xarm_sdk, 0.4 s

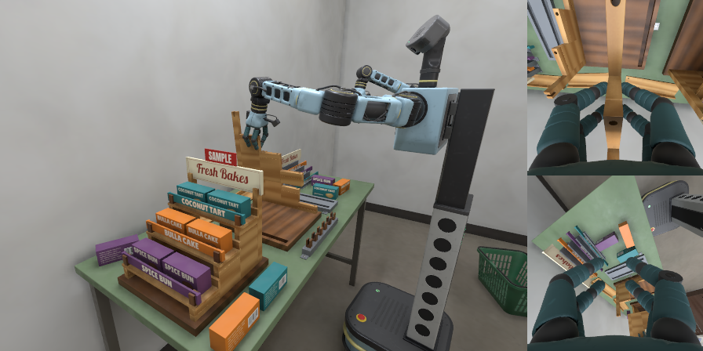R 444 -277 408, 9 22 -97, -93 37 0, 29, tips 19 -22 131, 19 22 131, -19 23 131, -19 -23 131. L 533 451 329, 24 -9 -97, -12 99 -12, 11, tips 19 13 130, 19 -15 131, -19 -15 130, -19 12 131. Base. Camera -155 1209 532, 61 -73 -31, -76 -65 0
right.set_servo_cartesian([444.0, -277.1, 408.5, 179.8, 13.8, -112.0])
right.set_gripper_position(217)
right.move_thumb(18.6, -22.4, 130.9)
right.move_index(18.6, 22.3, 130.8)
right.move_middle(-18.6, 22.9, 130.8)
right.move_ring(-18.6, -22.9, 130.8)
left.set_servo_cartesian([533.0, 451.5, 328.9, -172.9, 13.1, -171.3])
left.set_gripper_position(85)
left.move_thumb(18.6, 12.7, 129.6)
left.move_index(18.6, -14.7, 130.5)
left.move_middle(-18.6, -14.9, 130.3)
left.move_ring(-18.6, 12.5, 130.7)
base.move(0.0, 0.0, 0.0)

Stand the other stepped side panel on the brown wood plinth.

right.set_servo_cartesian([443.2, -276.8, 409.0, 179.8, 13.9, -112.0])
right.set_gripper_position(220)
right.move_thumb(18.6, -22.4, 130.7)
right.move_index(18.6, 22.4, 130.9)
right.move_middle(-18.6, 22.9, 131.3)
right.move_ring(-18.6, -22.9, 131.3)
left.set_servo_cartesian([529.0, 542.7, 241.5, -171.0, 12.8, -170.9])
left.set_gripper_position(3)
left.move_thumb(18.6, -9.3, 118.6)
left.move_index(18.6, 22.9, 105.5)
left.move_middle(-18.6, 22.6, 105.6)
left.move_ring(-18.6, -23.1, 106.1)
